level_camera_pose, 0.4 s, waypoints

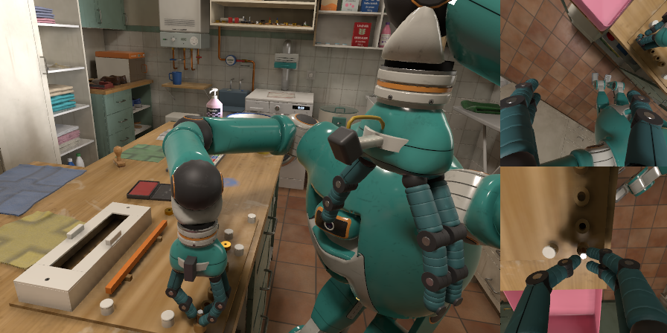R -66 432 427, 0 100 1, 99 0 -16, 7, tips 0 -13 145, 12 12 147, -12 11 147. L 140 193 288, 0 100 0, -46 0 89, 126, tips 0 75 145, 12 -74 147, -12 -74 147. Base. Camera 485, 2 36 93, 100 -5 0
R484608357500600501599500484007t500500500i500500500m500500500 L535548322500600500454500589126t500500500i500500500m500500500 B500500500

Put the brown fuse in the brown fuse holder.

R484609357500600501599500484001t500504500i500496500m500495500
